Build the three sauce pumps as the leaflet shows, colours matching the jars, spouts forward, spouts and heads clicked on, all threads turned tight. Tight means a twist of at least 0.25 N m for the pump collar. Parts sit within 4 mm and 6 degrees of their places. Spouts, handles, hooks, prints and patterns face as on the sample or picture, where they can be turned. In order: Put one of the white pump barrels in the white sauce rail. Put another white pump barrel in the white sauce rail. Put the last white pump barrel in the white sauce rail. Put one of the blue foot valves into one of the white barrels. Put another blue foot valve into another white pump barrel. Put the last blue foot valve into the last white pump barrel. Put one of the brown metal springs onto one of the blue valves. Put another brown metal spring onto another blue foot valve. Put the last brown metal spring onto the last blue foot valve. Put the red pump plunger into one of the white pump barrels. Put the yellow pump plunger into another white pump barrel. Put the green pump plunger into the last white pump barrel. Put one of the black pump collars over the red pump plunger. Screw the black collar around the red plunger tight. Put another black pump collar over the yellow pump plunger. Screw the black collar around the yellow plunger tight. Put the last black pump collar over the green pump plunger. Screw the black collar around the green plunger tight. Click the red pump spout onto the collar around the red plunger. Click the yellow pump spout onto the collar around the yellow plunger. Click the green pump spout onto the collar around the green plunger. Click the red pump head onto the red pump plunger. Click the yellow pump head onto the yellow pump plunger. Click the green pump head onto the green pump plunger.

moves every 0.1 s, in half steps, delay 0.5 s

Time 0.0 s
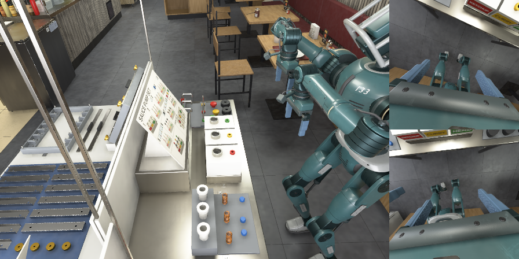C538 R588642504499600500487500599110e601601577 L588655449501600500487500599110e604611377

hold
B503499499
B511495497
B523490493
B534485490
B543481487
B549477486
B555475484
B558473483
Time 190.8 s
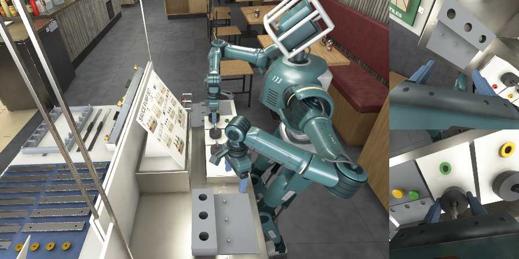C538 R512692518499600500485500401058e524628592 L524669396500600501466500594090e589633363

R499502502500610500500
R499502502500610500500
R499502502500610500500e500496500
R499502502500610500500
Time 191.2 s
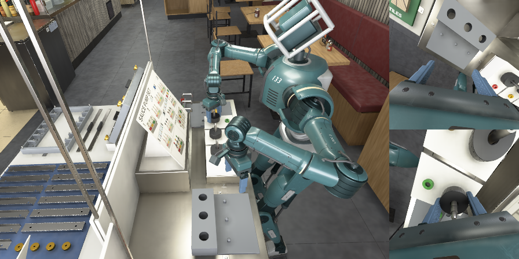C538 R512692518499600500417499444058e524627592 L524669396501600501466500594090e589633363

R499502502500608500500
R499502502500610500500e500496500
R499502502500610500500
R499502502500608500500
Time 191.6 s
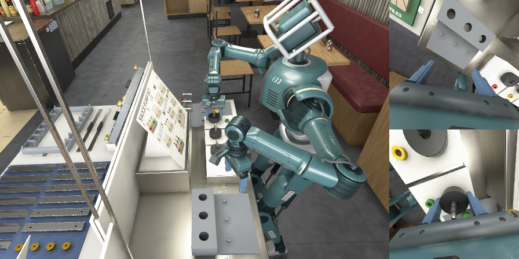C538 R512692518499600500402499521058e524628592 L524669396500600501466500594090e588634363

R500502500500608500500
R500502500500610500500e502492501
R500502500500610500500
R500502500500608500500
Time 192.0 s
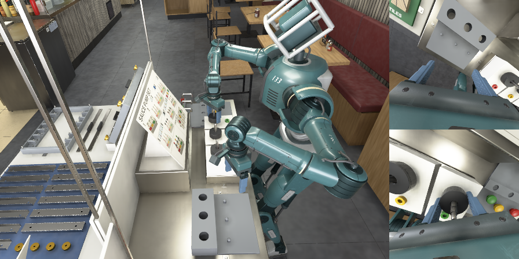C538 R512693518499600500449499586058e524627592 L524669396501600501466500594090e589633363

R500502500500610500500
R500502500500606500500
R500502500500590500500e500494500
R500502500500568500510
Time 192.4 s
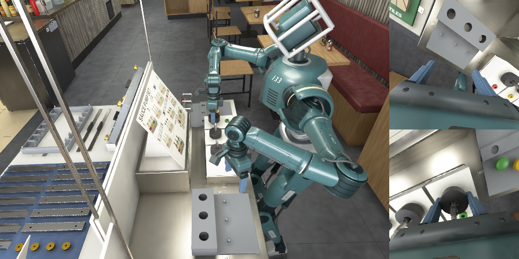C538 R512693518499600500528500596058e524626591 L524669396500600501466500594090e589633363

R500500500500536500509
R500500500500512500500
hold
R500500500500496500500
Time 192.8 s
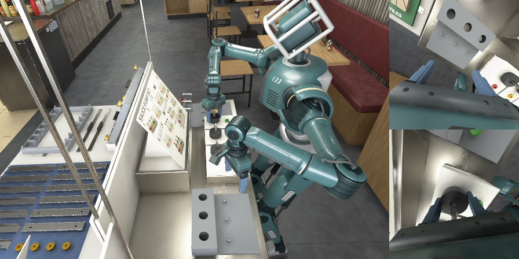C538 R512693518499600500592501539058e524626591 L524669396500600501466500594090e588634363

R500500500500474500500
R500500500500450500500
R500500500500422500500
R500500500500402500500e500500500
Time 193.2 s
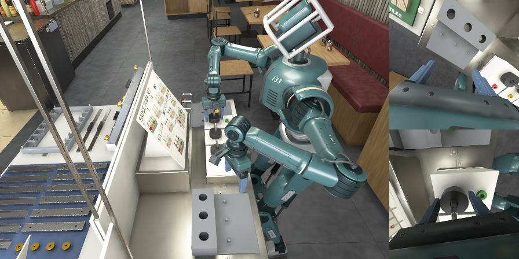C538 R512693518499600500599501517067e524625591 L524669396501600500466500594090e589633363

R500500500500392500500
R500500500500390500500
R500500500500390500500e500502500
R500500500500390500500
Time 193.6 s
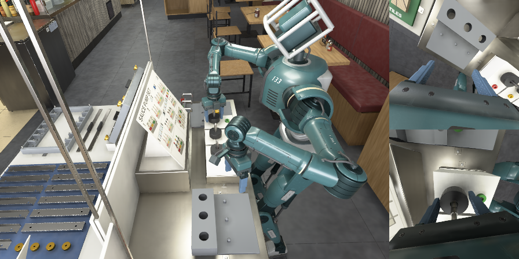C538 R512693518499600500594501535067e524626591 L524669396501600501466500594090e589633363

R500500500500390500500
R500500500500392500500e500500500
R500500500500392500500
R500500500500390500500
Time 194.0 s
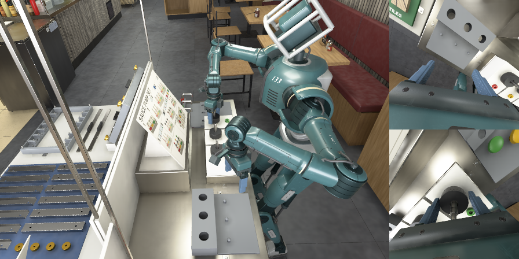C538 R512693518499600500533500594067e524627592 L524669396501600501466500594090e589633363

R500500500500390500500e499500497
R500500500500390500500
R500500500500390500500
R500500500500390500500e500500500
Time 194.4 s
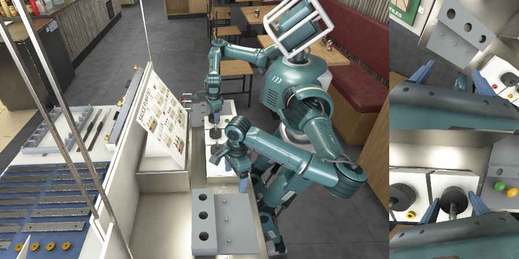C538 R512693519499600500463500593067e524627592 L524669396501600501466500594090e589633363

R500500500500390500500
R500500500500390500500
R500500500500392500500e500498500
R500500500500392500500
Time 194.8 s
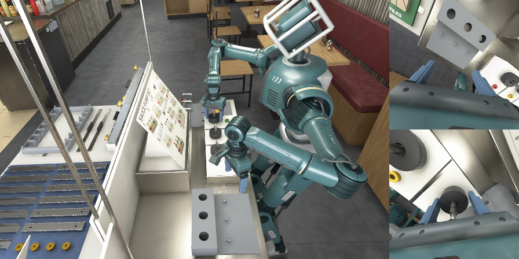C538 R512693518499600500404499527067e524628592 L524669396501600501466500594090e589633363

R500500500500390500500
R500500500499390502500
R500500500499392502500e499498497
R500500500500390500500
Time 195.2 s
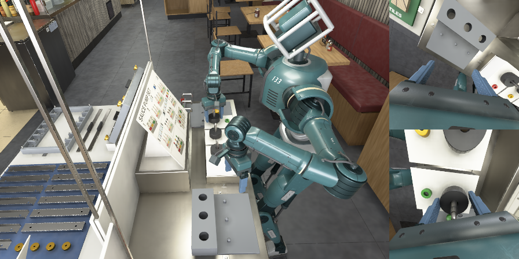C538 R512693518499600500410500457067e524628592 L524669396501600501466500594090e589634363

R500500500500390500500
R500502500500392500500e499500497
R500500500500390500500
R500498500500394500500
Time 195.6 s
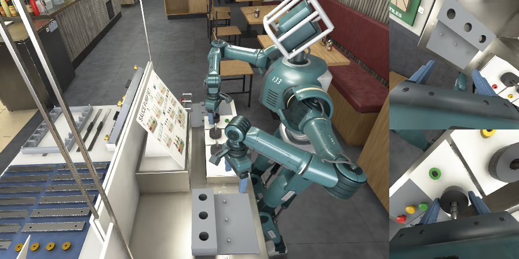C538 R512693518499600500469500405067e524629592 L524669396501600501466500594090e588634363

R500500500500410500500
R500500500500434500500
R500500500500464500500
R500500500500488500500
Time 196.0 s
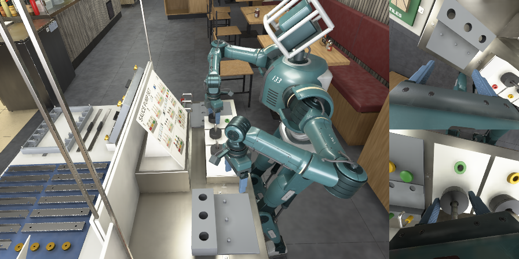C538 R512693518499600500557501418067e524628592 L524669396501600500466500594090e589633363

hold
R500500500500500500460
R500500500500502500460e500494500
R500500500500500500460e500494500
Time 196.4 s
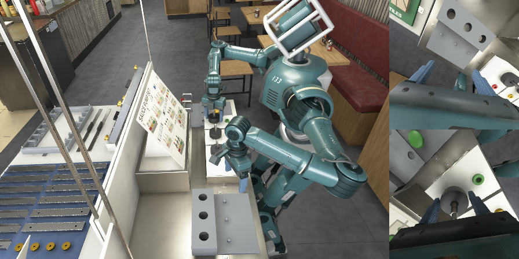C538 R512693518499600501593501464067e524629592 L524669396501600501466500594090e589633363

R500500500500500500460e500498500
R500500500500500500490e500500500
R500500500500500500490e500500500
R500500500500500500490e500500500
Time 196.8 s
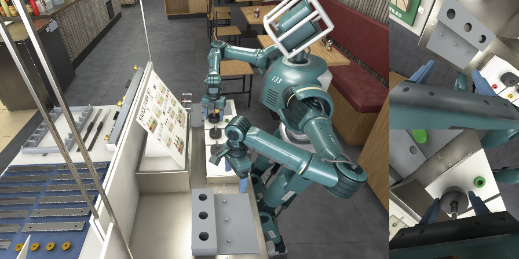C538 R512693518499600501594501466061e524629592 L524669396501600501466500594090e589633363

Re500500500
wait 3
R500500500500526500500
R500500500500554500500
R500500500500580500500
R500500500500596500500e500496500
R498500499500604500500
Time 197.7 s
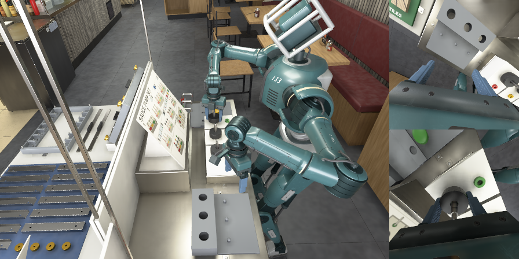C538 R512693518499600501594501466058e524628592 L524669396501600501466500594090e589633363

R497500501500608500500
R497500501500610500500e502494501
R499500502500610500500
R499500502500608500500
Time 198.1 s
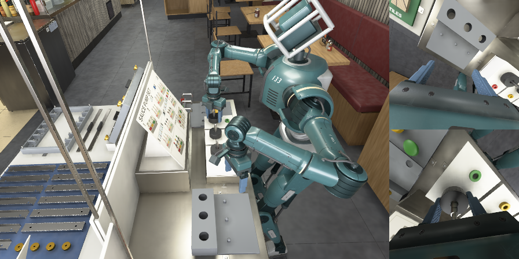C538 R512693518499600500569501428058e524629592 L524669396501600501466500594090e589633363

R499500502500608500500
R499500502500608500500
R499500502500610500500e499496497
R499500502500610500500
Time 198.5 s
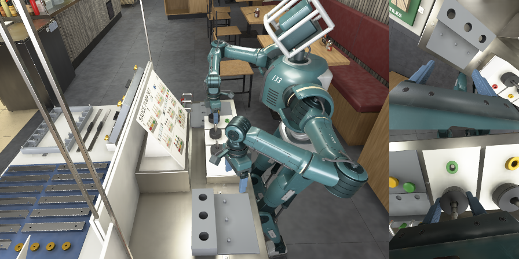C538 R512693518499600500506500400058e524628592 L524669396500600501466500594090e589633363

R499500502500608500500
R499500502500610500500e502494501
R499500502500608500500
R499500502501608498500
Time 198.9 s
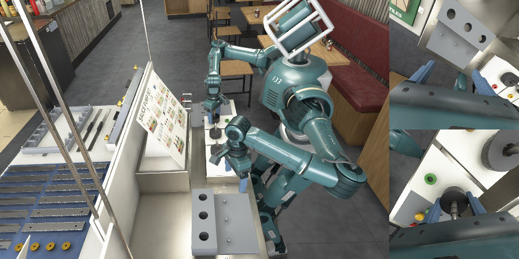C538 R512693518499600500433499426058e524629592 L524669396500600501466500594090e589634363

R499500502501608498500
R501500503501608498500
R501500503501608498500e500496500
R501500503501608498500
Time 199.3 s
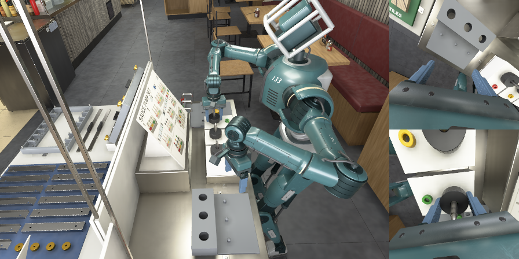C538 R512694518499600500400499499058e524628592 L524669396501600501466500594090e589633363

R501500503501608498500
R502500501500608500500
R502500501500606500500e500496500
R500500500498590499500
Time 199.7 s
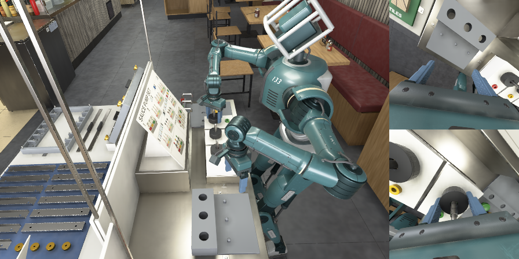C538 R512694518499600500430499571058e524628592 L524669396500600501466500594090e588634363

R500500500498566499500
R500500500498536499500
hold
hold
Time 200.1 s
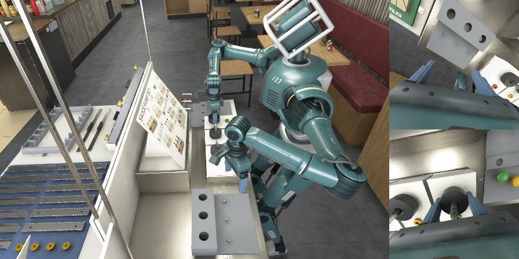C538 R512694518499600500513500599058e524627591 L524669396501600501466500594090e589633363

R500500500500510500515
hold
R500500500500506500500
hold
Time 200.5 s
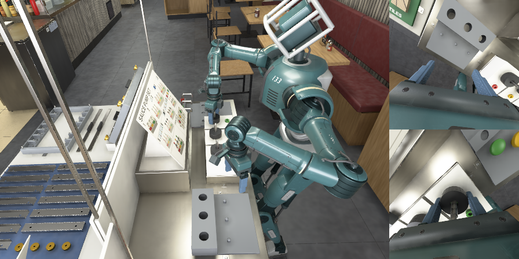C538 R512694518499600500548500588058e524628591 L524669396501600500466500594090e589633363

R500496500
R500484500
R500466500
R500438500e506464502
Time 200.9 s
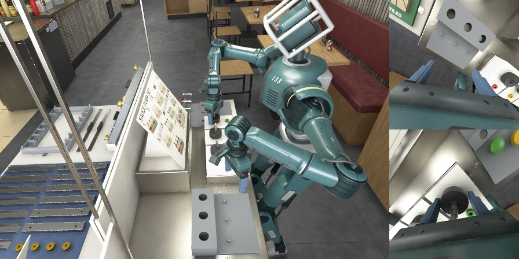C538 R512694518499600500551500586073e524628591 L524669396501600501466500594090e589633363

R501416503500500500463e511452505
R497412512
R493426529500498500500
R486456553500494500500
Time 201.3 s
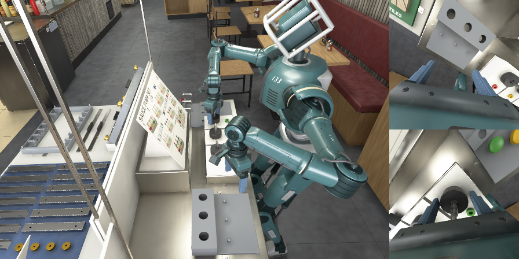C538 R512691518499600500551500586073e525626592 L524669396501600501466500594090e589633363

R479486575502492501500
R475504592502492501500
R473510599502492501500
R473516602502492501500e557518562
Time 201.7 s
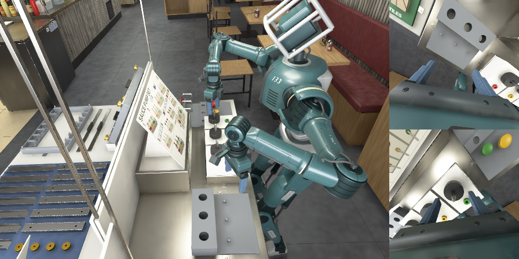C538 R512674520499600500551501586057e528617595 L524669396501600501466500594090e589633363

R474520600502490501500e557516555
R471522598501490503500e552520544
R466524598501490503500e550524540
R462526597502490501500e541518529
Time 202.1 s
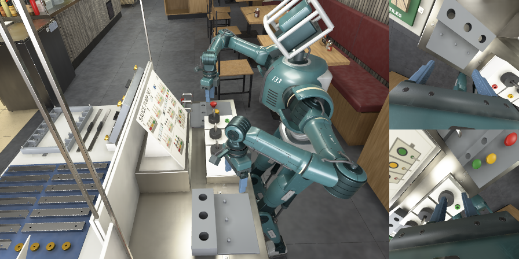C538 R507671534498600500547501588036e535619605 L524669396501600501466500594090e589633363

R455526593502490501500
R449524588502490501500
R444526585501490503500
R439526582501492503500
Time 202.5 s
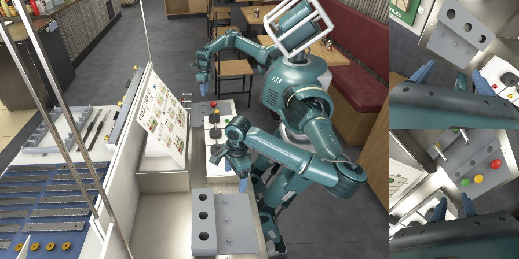C538 R501675556497600500541501591036e547623617 L524669396500600501466500594090e589633363

R434526578501492503500
R431526575501490503500
R434530571502488501500e470502480
R445538557502490501500e468506479
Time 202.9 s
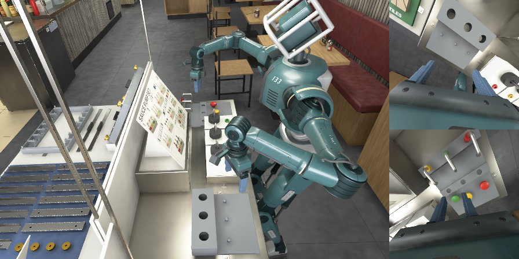C538 R491680577497600501534500594036e553627622 L524669396501600501466500594090e589634363

R459544540501492503500
R478540519
R490526508501498503500
R497512501
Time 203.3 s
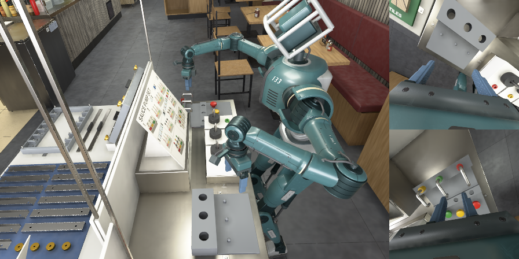C538 R476687597496600500526501596036e549630619 L524669396500600501466500594090e589633363

R499504497
R499502497
hold
R500500500
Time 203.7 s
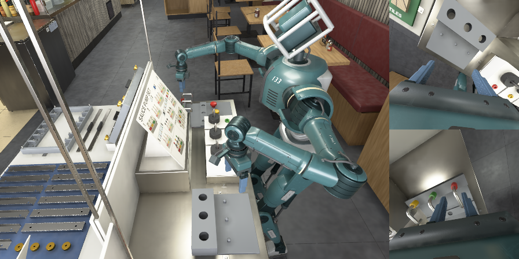C538 R469696604495600501521500598036e545633617 L524669396501600500466500594090e589633363

hold
hold
R499514502
R499528502
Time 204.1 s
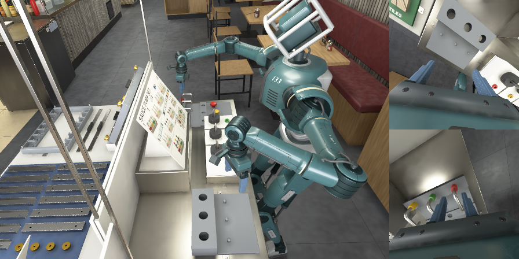C538 R468697604494600501521500598036e545633617 L524669396501600501466500594090e589633363

R497544501
R496554502
R497554501
R497546501
R498536499
R498528499
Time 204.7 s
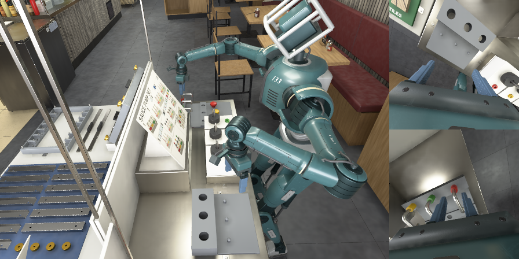C538 R468701604494600501521500598036e544635616 L524669396501600501466500594090e589633363

R500518500
R499510502
hold
R500502500
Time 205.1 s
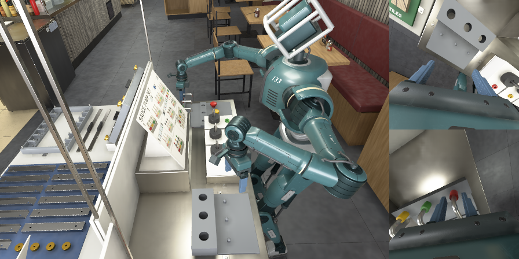C538 R468711605495600501521500598036e543639615 L524669396501600500466500594090e589633363

R501500498500500500464
hold
R500500500
hold
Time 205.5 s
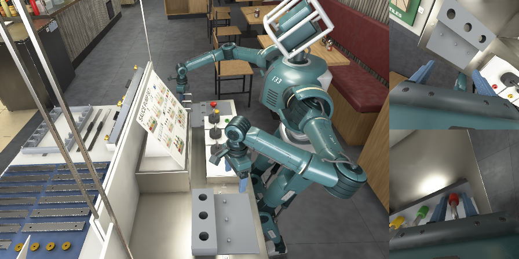C538 R467715605494600501521500598036e542641614 L524669396501600501466500594090e589633363

R500498500
R500482500
R500462500e504476505
R502436501
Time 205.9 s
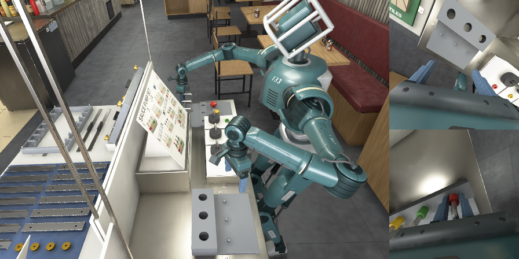C538 R467715605494600501521500598022e542641614 L524669396501600501466500594090e589633363

R506418499
R512414489
R523416477
R541430455501498498500
